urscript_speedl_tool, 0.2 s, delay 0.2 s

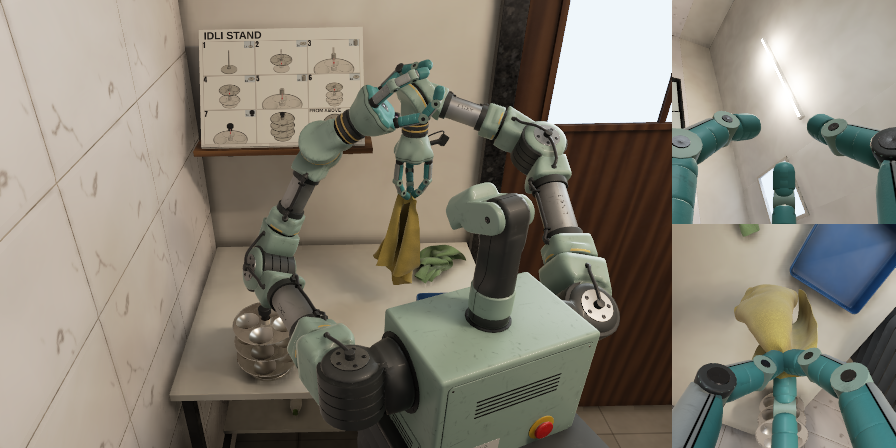R 170 601 1159, -1 100 -1, 2 -1 -100, 0, tips 0 -6 147, 6 2 146, -9 6 147. L 150 255 907, 78 -59 -21, -6 -40 91, 40, tips 0 28 146, 24 -14 147, -24 -14 146. Base. Camera 959, -1 51 86, 100 2 0

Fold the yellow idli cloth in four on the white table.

speedl(in_tool([-0.037, -0.005, 0.003, 0.00, 0.03, 0.00]), a=5) # right
rq_move(245) # right
set_thumb([0.000, 0.000, 0.000]) # right
set_index([0.000, 0.000, 0.000]) # right
set_middle([0.000, 0.000, 0.000]) # right
speedl(in_tool([-0.026, 0.006, -0.040, -0.01, -0.03, 0.00]), a=5) # left
rq_move(183) # left
set_thumb([0.000, 0.000, 0.000]) # left
set_index([0.000, 0.000, 0.000]) # left
set_middle([0.000, 0.000, 0.000]) # left
set_base([0.004, 0.009, 0.01])
